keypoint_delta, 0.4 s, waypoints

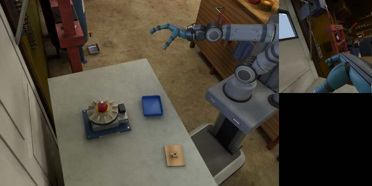R 104 602 812, -82 40 -41, -50 -14 85, 81, tips 13 -10 103, 18 89 104, 3 90 105. Base. Camera 1011, 3 76 65, 100 -4 0

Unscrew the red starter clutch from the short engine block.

R490566318673620568596629489
